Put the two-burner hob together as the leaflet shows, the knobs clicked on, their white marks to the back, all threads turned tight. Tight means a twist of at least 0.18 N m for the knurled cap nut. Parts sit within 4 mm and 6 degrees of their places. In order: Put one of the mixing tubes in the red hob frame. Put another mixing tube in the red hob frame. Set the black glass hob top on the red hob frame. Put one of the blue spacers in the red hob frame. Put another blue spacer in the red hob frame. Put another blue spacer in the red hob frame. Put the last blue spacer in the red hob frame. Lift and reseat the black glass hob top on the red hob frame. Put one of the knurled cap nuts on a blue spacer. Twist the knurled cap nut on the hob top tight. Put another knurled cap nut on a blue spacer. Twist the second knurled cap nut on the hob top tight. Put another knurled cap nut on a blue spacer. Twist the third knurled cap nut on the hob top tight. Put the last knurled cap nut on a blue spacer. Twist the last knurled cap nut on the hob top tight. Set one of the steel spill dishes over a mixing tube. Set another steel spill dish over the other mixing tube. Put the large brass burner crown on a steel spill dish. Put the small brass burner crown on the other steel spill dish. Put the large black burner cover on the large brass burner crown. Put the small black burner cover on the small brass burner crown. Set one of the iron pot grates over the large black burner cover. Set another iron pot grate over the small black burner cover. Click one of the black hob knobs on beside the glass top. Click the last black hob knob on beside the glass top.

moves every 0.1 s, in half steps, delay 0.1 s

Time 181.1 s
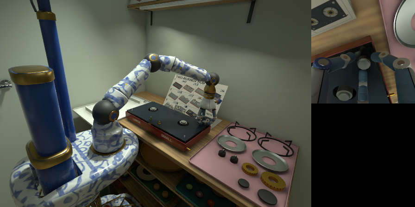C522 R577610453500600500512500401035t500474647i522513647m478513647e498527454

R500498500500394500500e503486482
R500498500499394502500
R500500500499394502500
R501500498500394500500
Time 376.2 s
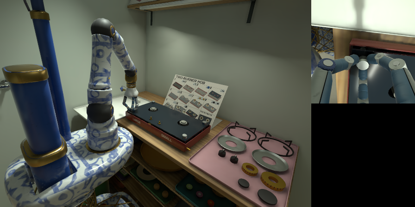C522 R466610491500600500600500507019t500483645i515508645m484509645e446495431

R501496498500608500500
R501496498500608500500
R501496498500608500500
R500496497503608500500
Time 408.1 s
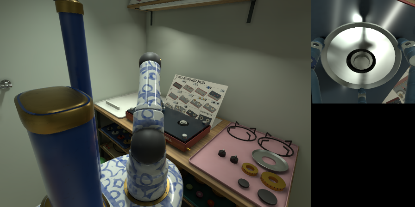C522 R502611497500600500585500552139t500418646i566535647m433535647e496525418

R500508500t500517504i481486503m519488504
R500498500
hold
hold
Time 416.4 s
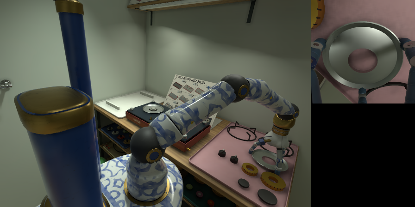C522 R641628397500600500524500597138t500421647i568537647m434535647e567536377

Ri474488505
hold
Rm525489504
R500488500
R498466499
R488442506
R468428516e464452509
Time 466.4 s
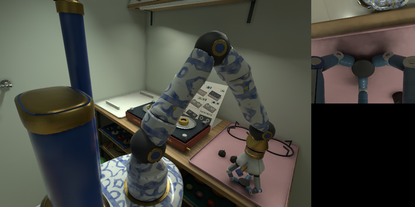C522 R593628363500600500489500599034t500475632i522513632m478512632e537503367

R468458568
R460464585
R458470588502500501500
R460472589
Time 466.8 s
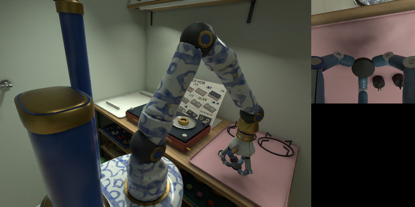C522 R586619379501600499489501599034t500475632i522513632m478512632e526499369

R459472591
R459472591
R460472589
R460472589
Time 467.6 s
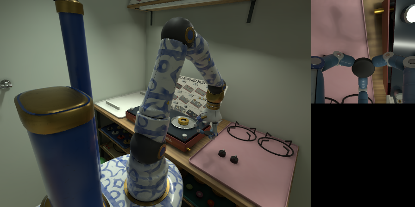C522 R567606419500600499489501599034t500475632i522513632m478512632e515498376

R460472589
R459472591e485508534
R459472591503500500500
R459474587
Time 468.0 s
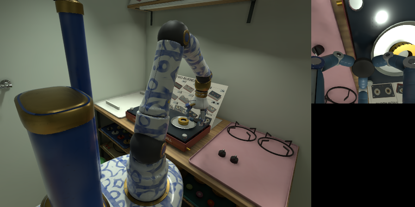C522 R557600440500600499489501599034t500475632i522513632m478512632e512500383

R464480577
R476498554
R488514531
R495512511
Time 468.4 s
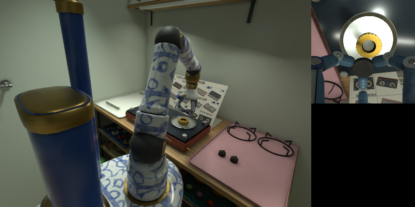C522 R551598454500600500489500599034t500475632i522513632m478512632e512503390

R499502502
hold
hold
R489516495499500502500i491494495m508497497
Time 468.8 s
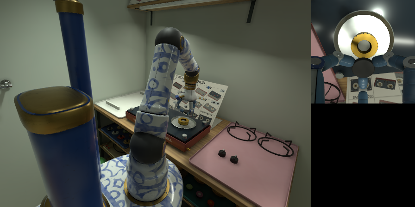C522 R550599455500600500489500599034t500475632i522513632m478512632e512503390

R481532489496500505500
R481536489
R484532491498500503500
R489526495
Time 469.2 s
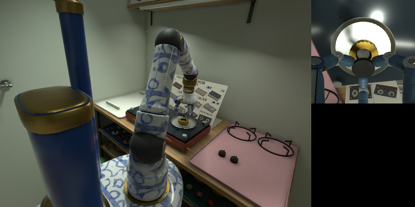C522 R546606453497600498489502599035t500475632i522513632m478513632e512504391

R497520498
R500510500
hold
R500500500
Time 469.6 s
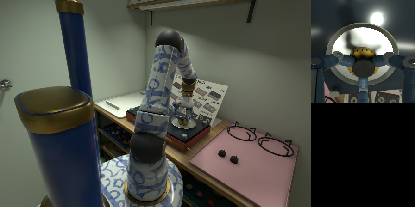C522 R546609452497600498489502599035t500475632i522513632m478513632e513504392

hold
Ri492495496m507497497
Rt500504498i494496497m505498498
Rt500502499i496498498m503499499
Rt500501500i498499500m501499500
Rt500499500i500500499m499500500
Ri501500500m499501500
Rt500498500i501501500m498501500
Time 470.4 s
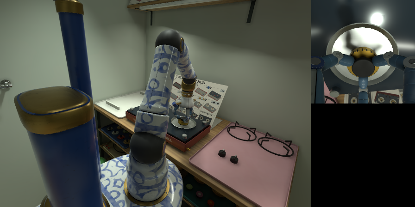C522 R546609452497600498489502599037t500473633i524513632m477513632e513504392

Rt500498500i502501500m498502500
Rt500496500i503502500m497502500
Rm497502500
Rt500498500i503502500m497502501
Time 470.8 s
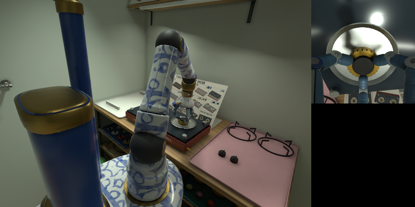C522 R546609452497600498489502599044t500469633i526515632m475515632e513504392

hold
Rm498501501
Ri499500500
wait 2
R500484500
R500468500
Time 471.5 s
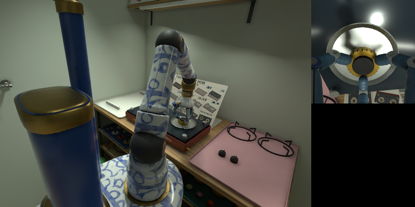C522 R546608452497600498489502599046t500469633i526516632m474516632e512504392

R501466498
R500472500m500499500
R500482500
Ri501500500
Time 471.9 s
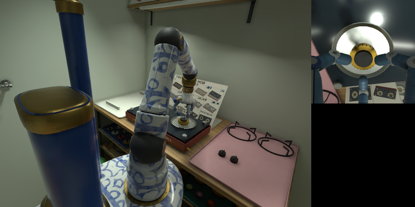C522 R546602452497600498488502599046t500469633i526516632m473516633e512502389

hold
hold
Rt500498502i502501502m499501502
Rt500488509i511506510m489507510
Rt500470515i527515516m473516516
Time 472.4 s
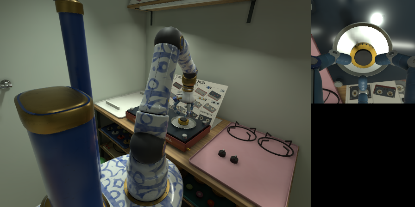C522 R546601452497600498488502599053t500466636i530517636m470517636e512502389

Rt500460512i536521512m464521512
Rt500466505i531518504m469518504
Rt500479499i519511499m481511499
Rt500489498m491505498
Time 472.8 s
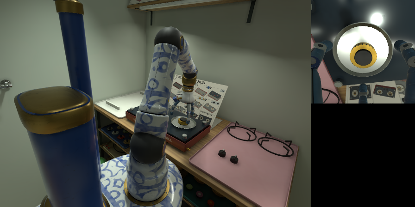C522 R546601452497600498488502599142t500422648i569540647m431540647e512502389

Rm497502499
hold
R500490500t500510500i495497500m505498500
R503472500t500513500i490494500m509495500
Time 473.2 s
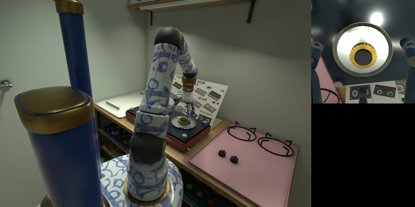C522 R546600452497600498488502599142t500421647i569540647m430540647e511502389

R515470496503500500500t500512500i490495500m510494500
R530482492506502499500t500507499i491495499m509495499
R541492491507502500500t500505500i491495500m509495500
R545500489510502500500t500505500i491494500m510494500
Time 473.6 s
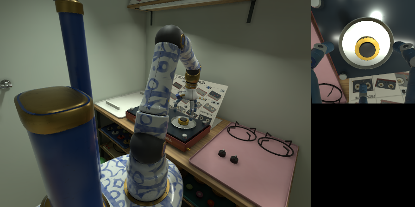C522 R552596451497600501489498599115t500434647i556533647m443533647e513501386

R545506489510502500500t500505500i490494500m510494500
R544506490508502499500t500506500i490494500m510494500
R544506490508502499500t500507500i490495500m510494500
R545506489510502500500t500508500i490494500m510494500
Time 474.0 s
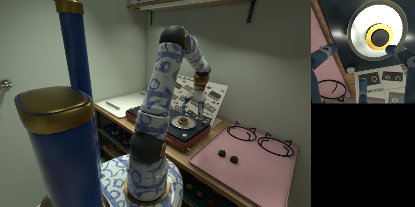C522 R563598449497599510491490599089t500442647i543525647m456525647e516501385

R545506489510502500500t500508500i490494500m510494500
R545506489508502499500t500508500i490494500m510494500
R544506490508502499500t500508500i489494500m511494500
R544506490510500500500t500510500i489494500m511494500
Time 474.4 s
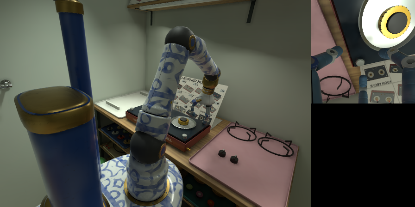C522 R572599447498599516492484598068t500451647i533519647m467519647e521502384

R544506490510500500500t500512500i489494500m511494500
R545506489508502499500t500512500i490494500m510494500
R545506489508502499500t500512500i495497500m505497500
R544506490510502500500t500512500i496498500m504498500
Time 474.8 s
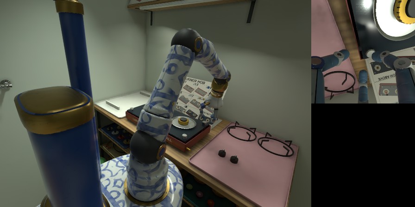C522 R582600445498597523493477597040t500466647i522513647m478513647e526504384

R544506490510502500500t500507500i498499499m502499499
R545506489508502499500t500500499i497498499m503498499
R545508489508502499500t500502500i499499500m501499500
R544508490510502500500t500502500i499499500m501499500
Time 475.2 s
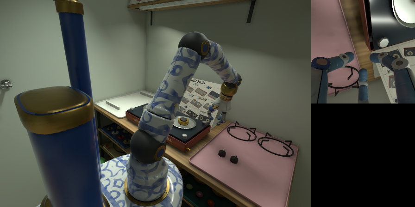C522 R592602443498596529494471595033t500471646i519511646m481511646e532506383

R543506489510502500500e524512500
R543506489510502500500t500502500
R544506490510502500500
R545506489508502499500m501500500
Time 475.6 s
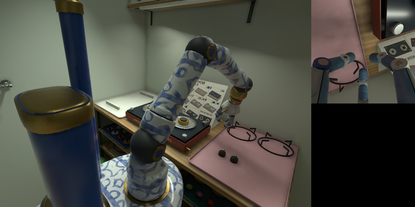C522 R602603441498593536496463593030t500475647i519511647m481511646e538509382

R544506490508502499500t500502500i501501500m499500500
R544506490510502500500t500502500
R545508489510502500500
R545506489510502500500
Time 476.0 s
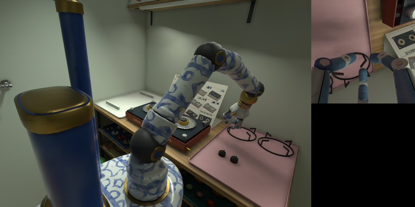C522 R613605439499590543497457590030t500477647i520512647m480511647e546513380

R544506490510500500500
R544506490508502499500
R544508490508502499500
R543508492510502500500
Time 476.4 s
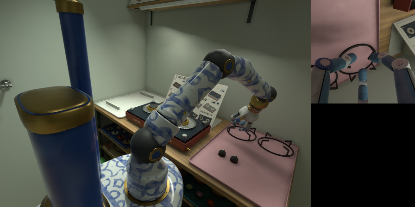C522 R623606437499587549498451587030t500477647i520512647m480511647e553519378

R545508489510502500500
R545506489510502500500
R544508490512502501500
R543510492512502501500
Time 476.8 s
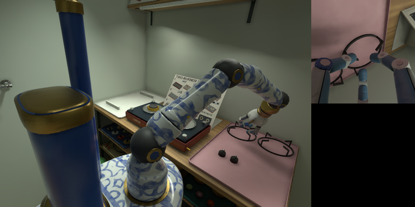C522 R634608434499583556500444583030t500477647i520512647m480511647e561526376

R536516491508502499500
R525524493
R514522498
R506508499500500500500
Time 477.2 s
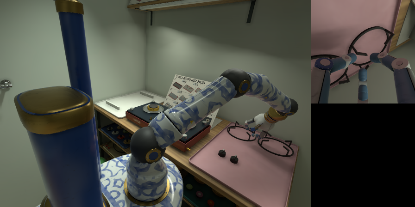C522 R639612433500581558500442581030t500477647i520512647m480511647e565532374

R500500500
hold
R500500500
R500508503
R503524507
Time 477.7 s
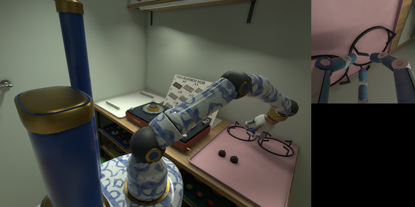C522 R639612433500581558500442581030t500477647i520512647m480511647e566532374

R505534511
R503532512
R502526511503502500500
R500520510
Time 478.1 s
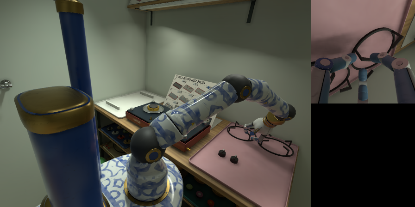C522 R640620436500581559500441581030t500477647i520512647m480511647e568537376

R501516508500500500500
R501514508
R500510507
R500504503
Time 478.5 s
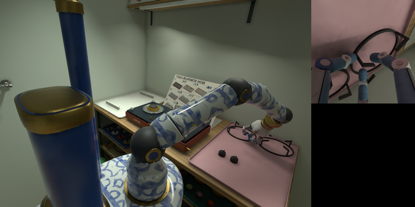C522 R640623438500581559501441581030t500477647i520512647m480511647e569539377

R500500500
hold
hold
Rt500505500i496497500m504498500
hold
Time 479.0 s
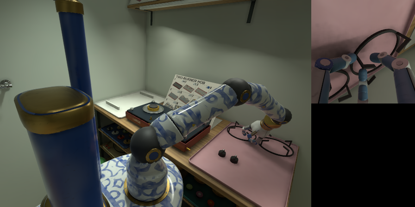C522 R640623438500581559501441581029t500478647i520511647m480511647e569539377

Rt500499500i496497500m504498500
Rt500497500i495498500m505498500
Rt500497500i495498500m504498500
Ri495498500m505498500
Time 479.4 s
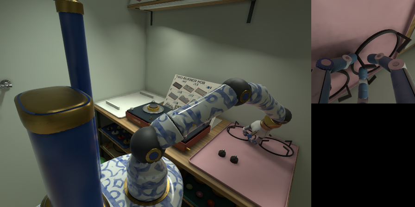C522 R640623438500581559500441581021t500477647i514508647m486508647e569539377

Ri495497500m505497500
Ri495497500m505497500
Ri495497500m505497500
Ri497498500m505497500
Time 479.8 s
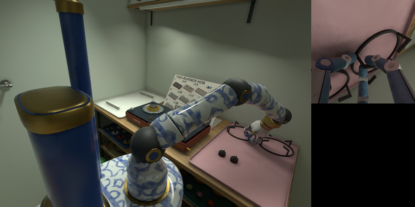C522 R640623438500581559500441581013t500477647i509505647m491505647e569539377

Ri500500499m505497500
Rt500503499i496498498m503498498
Rt500506498i492495495m506497495
Rt500510496i487493492m510495492
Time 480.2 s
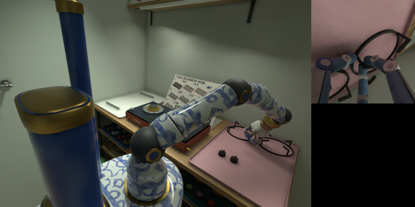C522 R640623438500581559501441581007t500479646i507503646m494503646e569539377

Rt500510496i486493492m512494492
Ri488494493
Rt500507497
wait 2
R500480500
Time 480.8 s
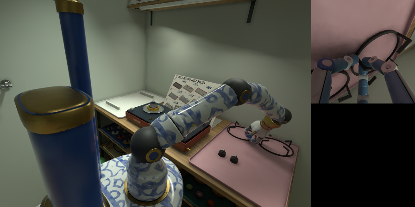C522 R640623438500581559501441581003t500482645i505503645m496503645e569539377

R500462500
R498458499
R498462499
R500476500
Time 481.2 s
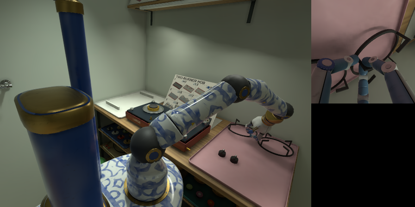C522 R640615438500581559500441581003t500482645i505503646m495503645e567535376

hold
hold
Rm510492493
R500494500
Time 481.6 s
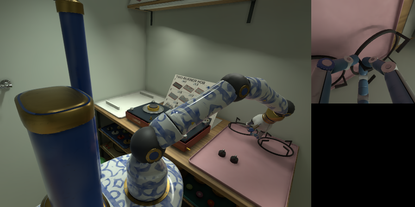C522 R640614438500581559500441581003t500482645i505503646m495503645e567535376

R500474500
R498448499
R492422497e477466501
R480410498
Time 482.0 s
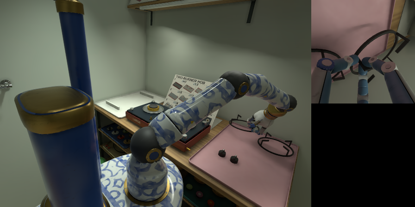C522 R639604438500581559500441581003t500482645i505503646m495502646e564531376

R449424495
R418450490
R402474488
R395490491502500501500
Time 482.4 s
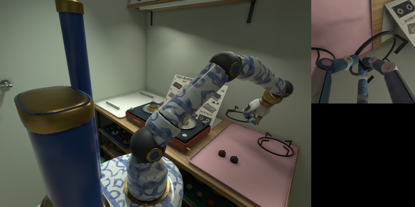C522 R621592436501581559500441581003t500482645i504503646m495502646e550514373

R394498500
R393500508
R393502518t500506498m512493492
R396500524
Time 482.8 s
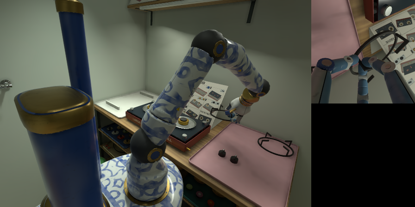C522 R600592438501581559501441581003t500482645i504503646m495502646e534502369

R397500529
R398500532
R401498534502498501500
R401498537
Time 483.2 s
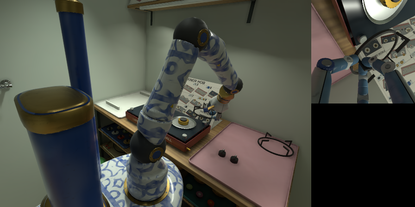C522 R574592446501581559500441581003t500482645i505503646m495502645e521497367

R402498540
R402498543
R404498544
R404498544
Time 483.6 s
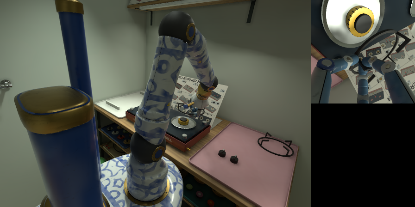C522 R555592454501581559501441581003t500482645i505503646m495502645e512494365

R404498544
R405498545
R405498545
R404498544
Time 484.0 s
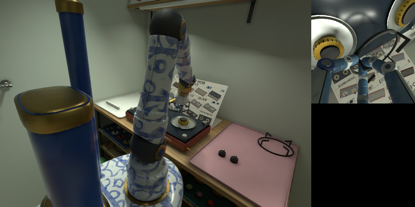C522 R531592465500581558500442581003t500482645i505503646m495502645e507494366

R403496545503498500500
R403496545
R405498545
R413502541
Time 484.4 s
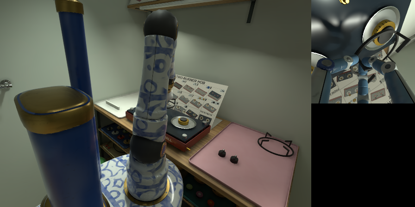C522 R512593474500581558499442581003t500482645i505503646m495502645e503494371

R440512528
R468520514
R486514505
hold
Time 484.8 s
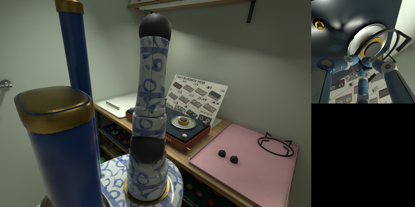C522 R503596478501581559499441581003t500482645i505502646m495502645e500496376

R500498497502500501500
hold
hold
R496514495506502499500
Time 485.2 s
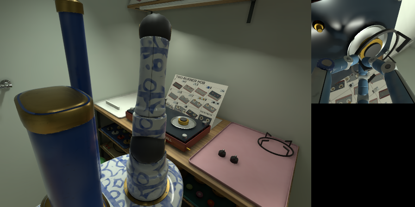C522 R503596478500581559500441581003t500482645i505502646m495502645e500496376

R493530493507502497500
R495530494
R500524497503500500500
R500518500503500500500
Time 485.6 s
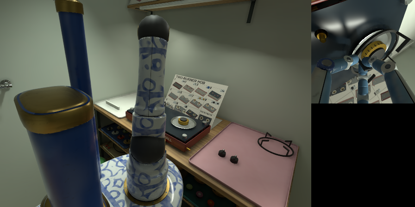C522 R502602477502579561500439579003t500482645i505502646m496502645e499496379

R500512500
R500510500
R500510500t499506498m511492492
R500510500
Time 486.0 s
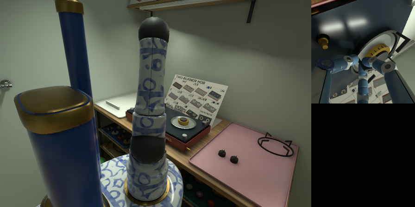C522 R502605477502579561500439579003t500482645i505502646m495502645e499497381

R498510499
hold
hold
hold
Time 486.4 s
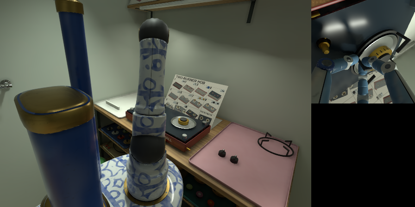C522 R502607477502579561500439579003t500481645i505502646m495502645e499498382

R501500498500500500500t500503499i494497497m506496496
Rt500501500i499500500m501500500
Rt500499500i501500500m499500500
Rt500498500i501501500m499501500
Rt500497500i502501499m498501499
Rt500497500i502501499m498501499
Rt500496500i503502499m497502499
Rt500498500
